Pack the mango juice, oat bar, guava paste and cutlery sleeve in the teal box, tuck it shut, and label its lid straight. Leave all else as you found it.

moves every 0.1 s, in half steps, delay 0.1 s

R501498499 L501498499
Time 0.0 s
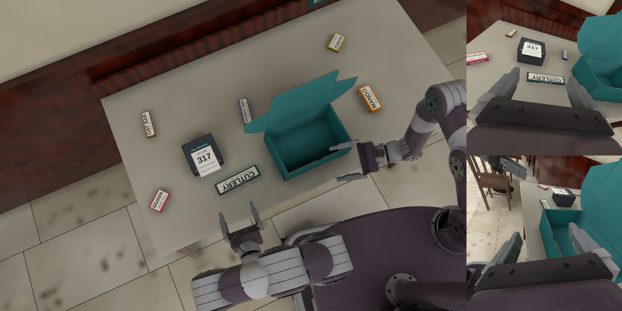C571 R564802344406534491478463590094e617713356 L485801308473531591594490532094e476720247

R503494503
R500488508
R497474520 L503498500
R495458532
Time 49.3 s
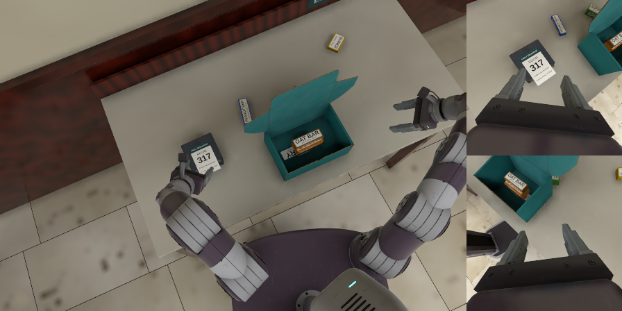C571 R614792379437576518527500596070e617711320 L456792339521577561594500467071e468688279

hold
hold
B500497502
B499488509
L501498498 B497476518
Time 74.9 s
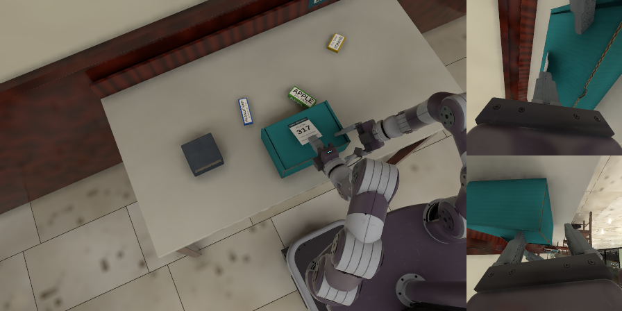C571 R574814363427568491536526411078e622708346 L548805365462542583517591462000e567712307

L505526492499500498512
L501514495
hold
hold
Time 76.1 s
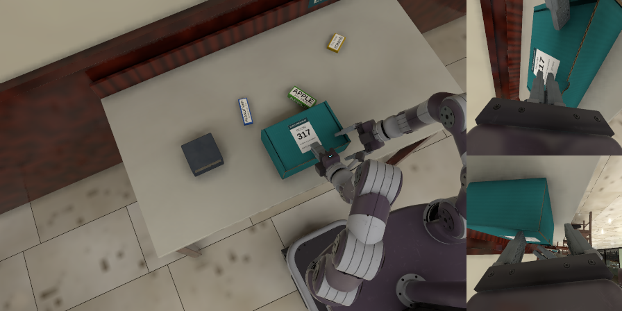C571 R574814363427568491536526411078e622708346 L549806364466558574523582447008e562704305

R499504498 L457502587470502485492
L464508576477502489500
L473512559484500493500
R500502496 L482516536492500495500
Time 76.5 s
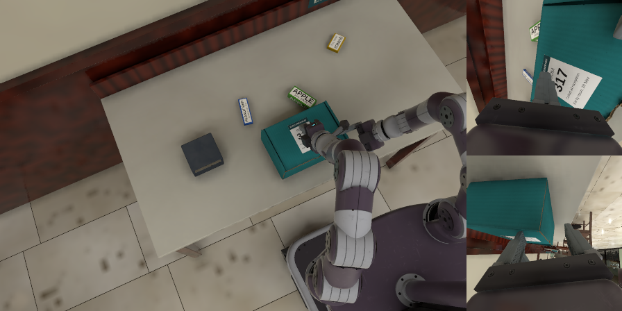C571 R574814363427568491536527411079e622708346 L540807382473575560530566432000e553705312

L491520520
L497514507500500500500
hold
hold
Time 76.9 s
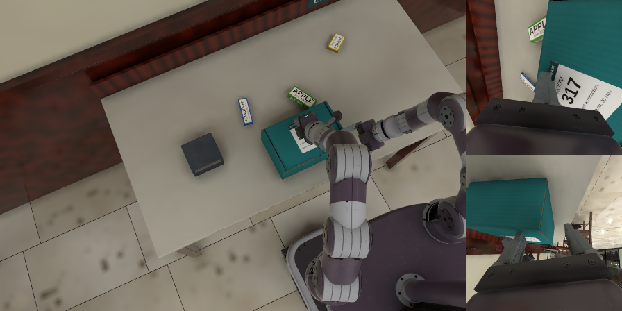C571 R574814363427568491536526411078e622708346 L539811386474577559531564430000e552707315

hold
hold
L499500498
L499502498
L499504498
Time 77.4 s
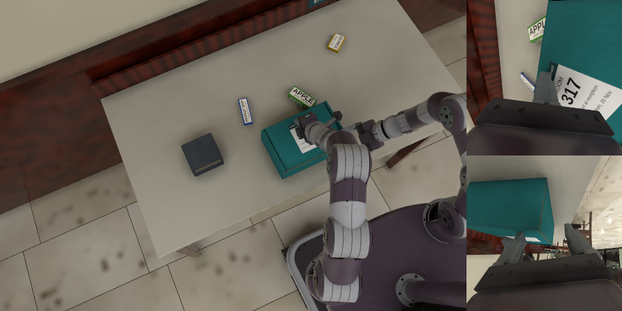C571 R574814363427568491536526411078e622708346 L539811386474577559531564430000e552708315

L499504498
hold
L500504496
L503504486
R500504496 L511506472
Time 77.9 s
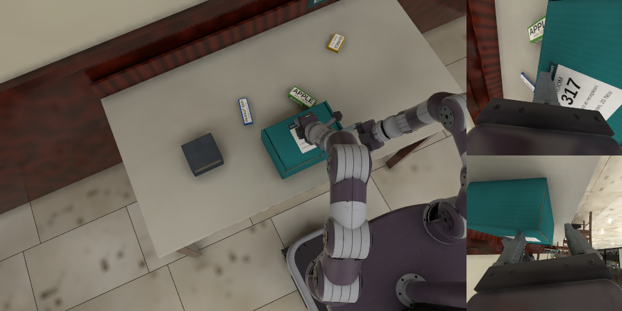C571 R574814363427568491536526411079e622708346 L539811386474576559531565431000e552708315

L520506455
L524506443
R500502496 L526506439
L527506441
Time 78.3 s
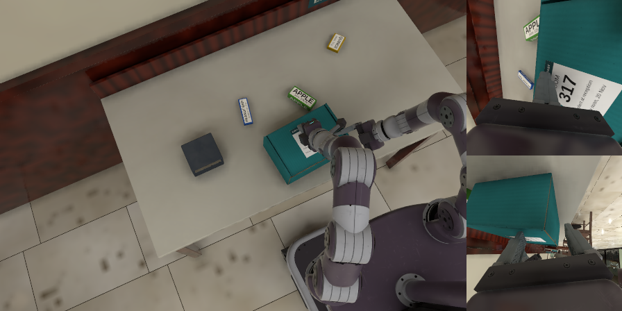C571 R574813363427568491536527411079e622708346 L543811376473576560531565431000e555705310

L527506441
L526504442
L521504450
L515502463
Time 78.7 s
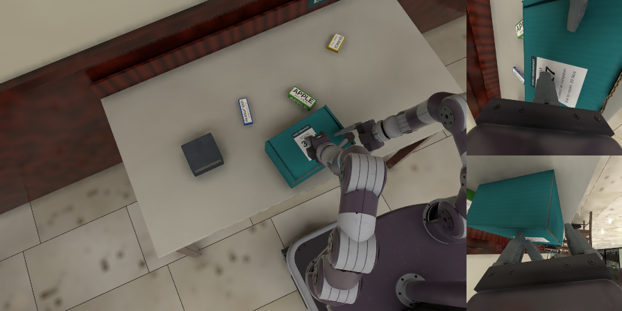C571 R574813363427568491536526411079e622708346 L548811366473576560530566431000e559703306

L508502479
hold
hold
hold
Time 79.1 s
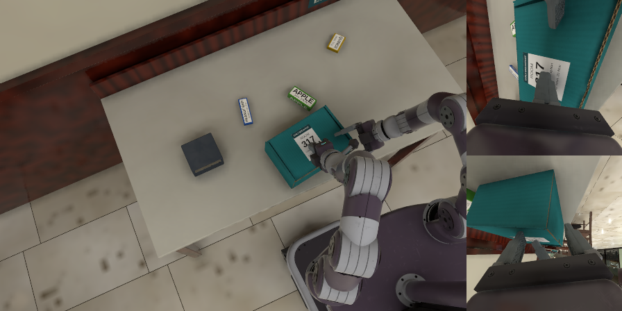C571 R574813363427568491536526411079e622708346 L549811363473576559531565430000e560702305

R501494497 L498488497
R501486497 L495474496499500498510
R504472500 L483454492500500500508
R510460501500500500497 L465442481500500500516
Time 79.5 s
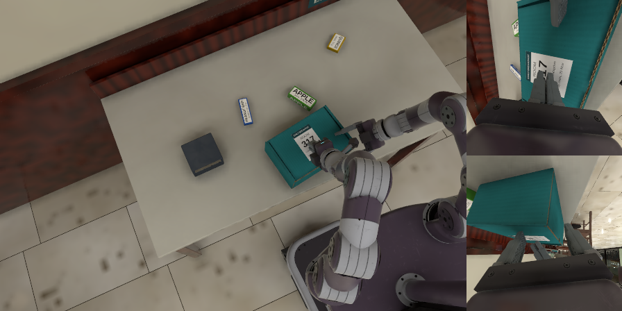C571 R575811363428568490536526410078e623706345 L548806362474577559531564430008e558698302

R516452504500500500497 L440450471
R521450508 L419460463500500500526
R532450513 L409468459
R541450517499500498497 L408470457499498503516
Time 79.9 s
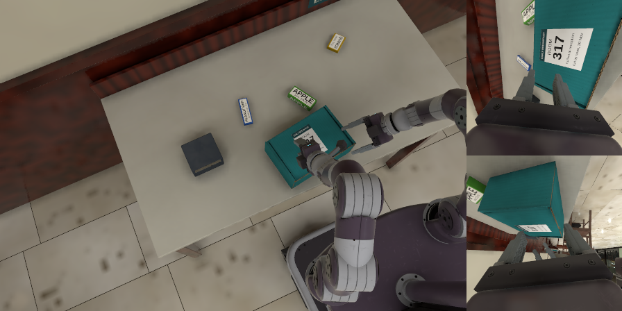C571 R580800365427568490536526410075e627698340 L532797355475577559531564430037e548690291

R544454518 L408470457
R543458516 L411470458501500502512
R537464515 L418472461500500500500
R529470513 L425476466498498501504
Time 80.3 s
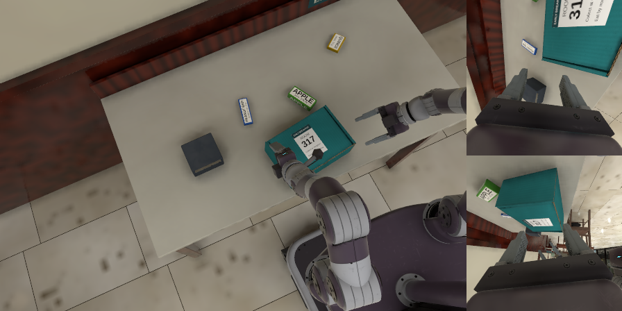C571 R590790370428569490536525410072e633693337 L512790346475577559531564430069e540686279

R521478508 L445482475
R515484505500500500497 L465488484
R508490502 L483494492
hold
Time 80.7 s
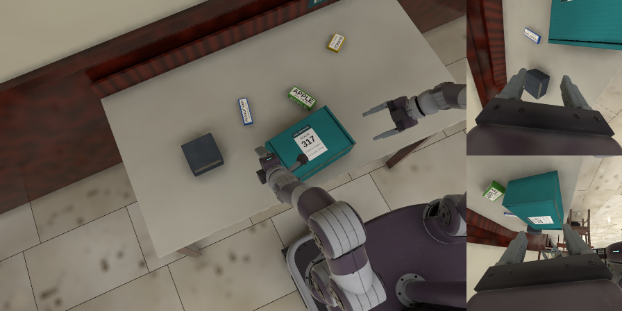C571 R592787371428569490536525410069e635691336 L506788343474577558531564430069e538685276

L499498498
R499500498
hold
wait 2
R497504495500498500500 L511502503500500500496
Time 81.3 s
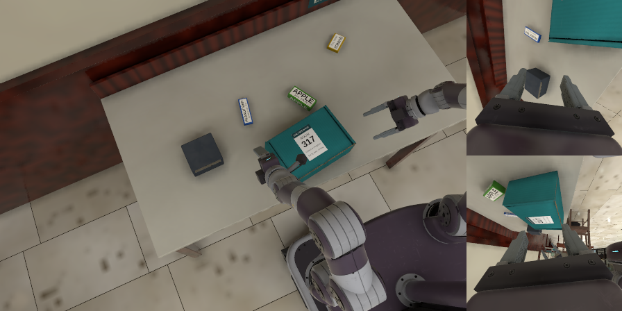C571 R592787371428569490536525410069e635691336 L506788343474577558531564430069e538685276

R489510490500496500503e497504502 L525508510500500500483e503502517
R483520487501492502500e490516506 L547516523
R476528484501490502500e484522512 L567524534502500499484e521512539
R470534481500490500500e480524517 L583528541e529514551
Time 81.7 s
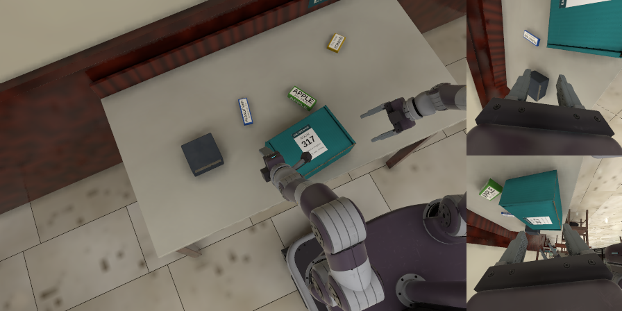C571 R589791369428568487540526412072e633694338 L513791347473577558531564430039e541687281

R466538479500488500504e476524522 L591530545500502500484e535516558
R467544476501488502500e475530525 L594532546e543522558
R467544476501488502500e476530522 L594530546502500499487e546528556
R474540481500490500500e478528521 L592532543e551530553
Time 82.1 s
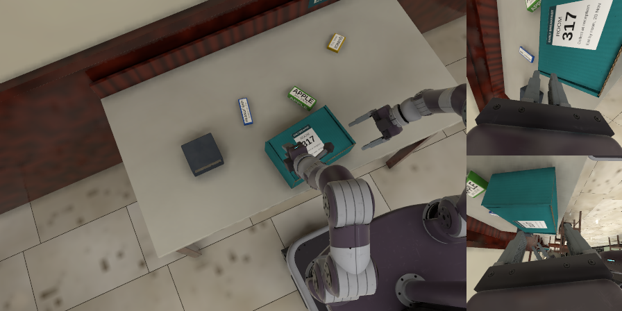C571 R582800365429568481547526416076e627701343 L532798357473577558531564430007e550692294

R482536485500494500500 L585532539502502499495e549532550
R489530490503496501500 L565534530
R493526493 L543538521
R495522496500498500500 L521534511
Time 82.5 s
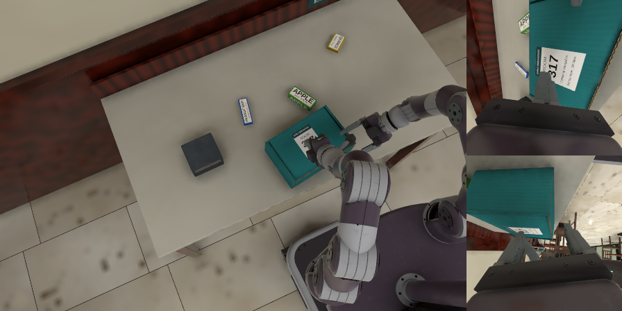C571 R578808362430568478552526418076e625706346 L547806364473577558531564430000e559699304

R496516498 L508528502
R498508497 L502514499
R501502497
L499498498
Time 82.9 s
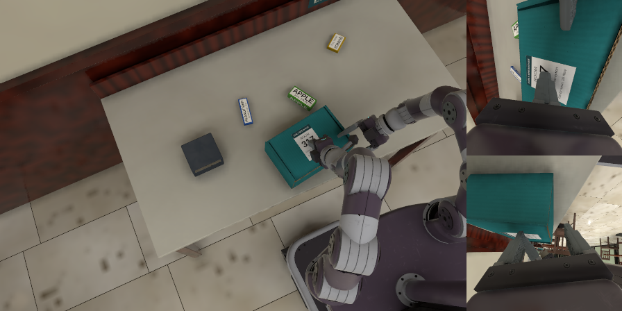C571 R578811362430568477552526419076e624708348 L549811365473577559531564430000e560702306

hold
hold
R499500498
R499502498
R499502498 L501498497
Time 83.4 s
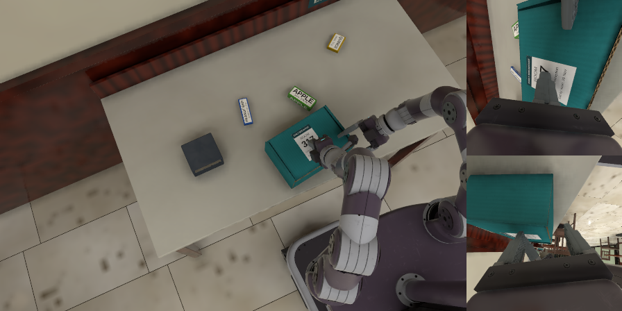C571 R578812362430568477552526419076e624708348 L549811366473577559531564430000e560702306

R501502497
hold
hold
hold
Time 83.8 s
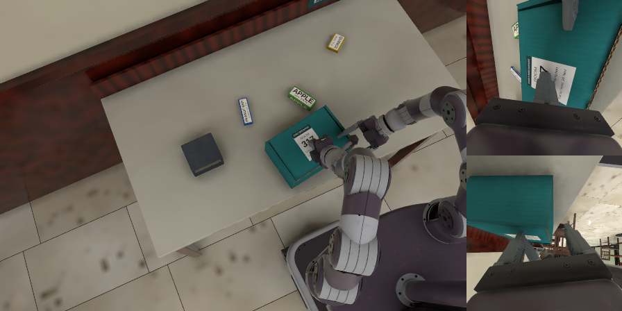C571 R578812362430568477552526419076e624709348 L549811365473577559531564430000e560702306

R499500498
R499502498 L499500498
R499502498 L499502498
R499502498 L499502498
R501502497 L501502497
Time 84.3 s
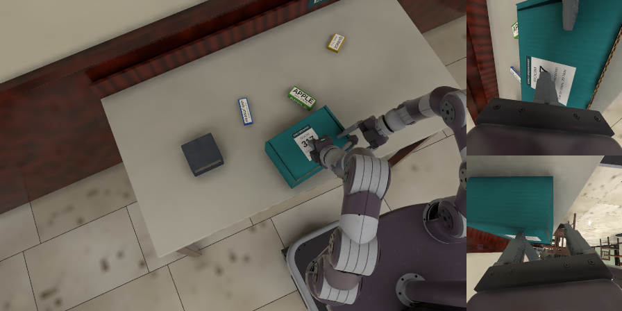C571 R578813362430568477552526419076e624709349 L549811365473577559531564430000e560703306

R501502497 L501502497
R499502498 L505504492
R499502498 L510504482499500498500
R501504497 L517504471
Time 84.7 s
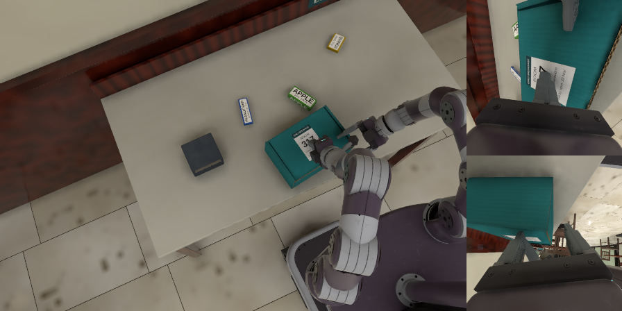C571 R578813362430568477552527419077e624710349 L550811364473576559531565431000e560702306

R501504497 L524504462
L523504460
L519502465
L513502476
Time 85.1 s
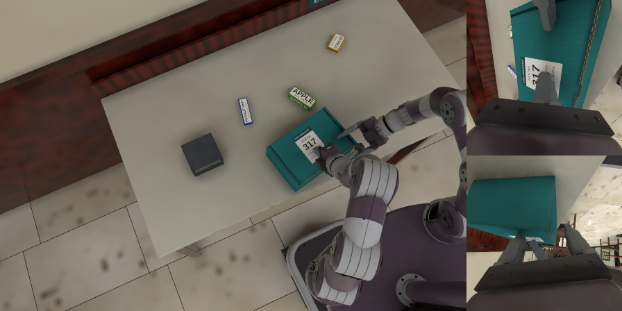C571 R578813362430568478552527419077e624710349 L555811357473576559531565430000e564701303

L506502487
hold
hold
R498496497 L500488496
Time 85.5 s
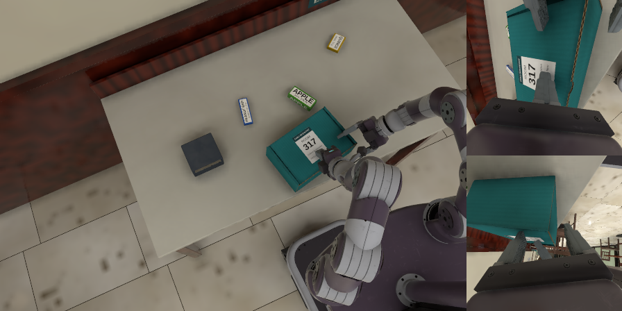C571 R578813362430568478552527419077e624710349 L555812356474576559531565430000e564701302

R501486497 L497474495499500498510
R504472500 L484454489500500500508
R508460502 L467444476500500500512
R513452506 L445448463
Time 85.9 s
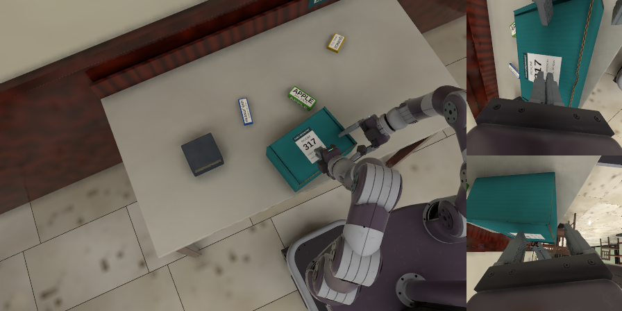C571 R579808363430568478552526419076e625706347 L552803354474577559531564430018e561694296

R520448509500500500497 L426460452500500500520
R530448519 L417468448
R538450524 L416468446501498502516
R541454524 L416470446
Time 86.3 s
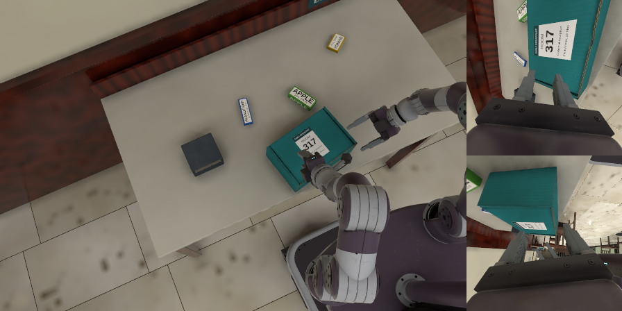C571 R585797367430568478552527419073e630699343 L535795344475576559531564430054e550687283

R537458522499500498497 L417470445499498503512
R532462518 L422472449
R525468515 L431476456498498501504
R519476512 L450482467
